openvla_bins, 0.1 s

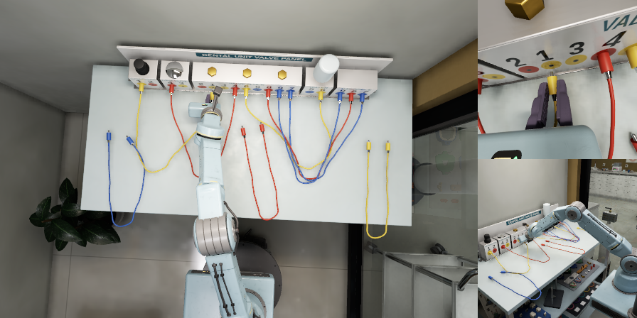R -86 -209 1228, 3 -71 70, 100 4 1, 13. Base. Camera 1264, 0 -9 -100

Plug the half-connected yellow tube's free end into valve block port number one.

128 126 128 128 128 128 0 128 128 128
